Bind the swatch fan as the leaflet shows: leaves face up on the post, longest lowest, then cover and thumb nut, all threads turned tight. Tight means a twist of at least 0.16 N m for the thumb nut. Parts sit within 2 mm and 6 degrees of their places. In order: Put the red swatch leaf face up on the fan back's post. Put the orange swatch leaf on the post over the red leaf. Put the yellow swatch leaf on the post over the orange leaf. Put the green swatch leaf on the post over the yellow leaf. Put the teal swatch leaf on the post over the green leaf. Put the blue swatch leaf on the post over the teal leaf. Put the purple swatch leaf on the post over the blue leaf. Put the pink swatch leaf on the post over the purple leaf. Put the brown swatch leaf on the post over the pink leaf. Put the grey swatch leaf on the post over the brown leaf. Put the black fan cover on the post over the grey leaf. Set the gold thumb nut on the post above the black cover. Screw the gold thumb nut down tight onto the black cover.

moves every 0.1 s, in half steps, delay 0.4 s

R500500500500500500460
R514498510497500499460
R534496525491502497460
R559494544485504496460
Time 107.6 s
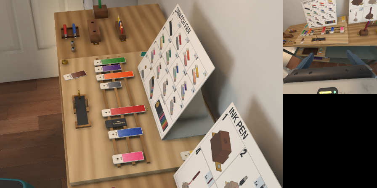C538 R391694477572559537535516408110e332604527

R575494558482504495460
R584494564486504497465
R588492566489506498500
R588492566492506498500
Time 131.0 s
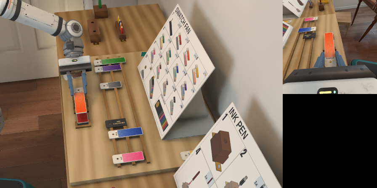C538 R445738551514564425402500482035e360656568

R500514500501500502510
R500510500
hold
hold
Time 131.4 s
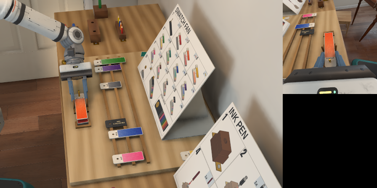C538 R445744551514564424402500482035e363657569

hold
hold
hold
R500472500
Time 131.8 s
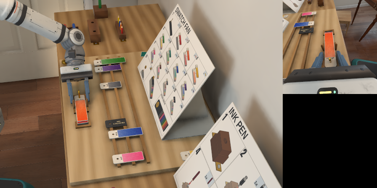C538 R445746551513564425402500482045e363657569

R503448498499498498500
R521438485499488498500
R545450470497474499500
R557474456497464499500
R560494449496460498504
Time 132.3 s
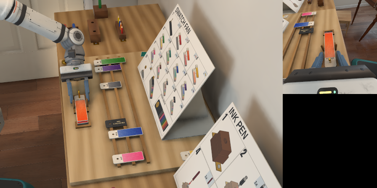C538 R445744551513564425402500482045e363657569

R562508446496460498500
R561512444495458496500
R561514444495458496500
R561514444494458495500
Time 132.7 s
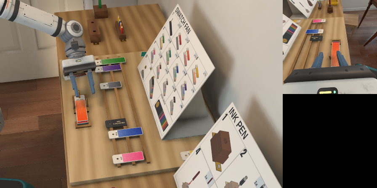C538 R454734545528564428407500464045e358655564

R561516444495460493500
R561516444497460495500
R563512443497458495500
R567510442497458495500
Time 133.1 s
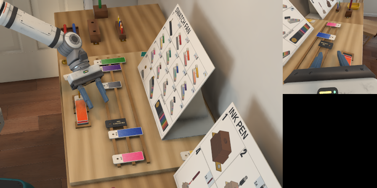C538 R465736534546561436419500441049e358654561

R570508440498458497500
R575504437499458498500
R582502432500458500500
R586500431501460502500
